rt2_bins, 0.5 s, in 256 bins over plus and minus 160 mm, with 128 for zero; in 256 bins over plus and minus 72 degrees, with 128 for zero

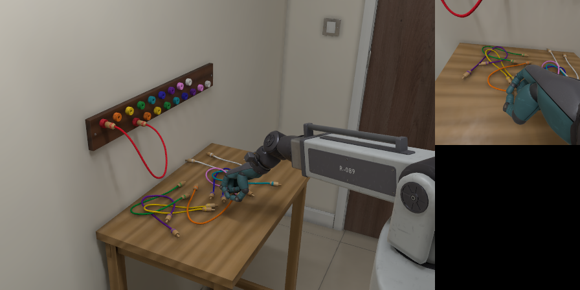R 569 -248 75, 10 45 -89, 88 -45 -13, 0, tips 13 42 101, 20 54 102, 7 32 70, -8 29 64, -17 31 56. Base. Camera 149 824 784, 36 -84 -42, -92 -40 1

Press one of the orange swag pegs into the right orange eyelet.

0 118 110 90 126 124 133 254 128 128 132 128 127 125 128 128 128 128 128 128 128 128 128 128 128 128
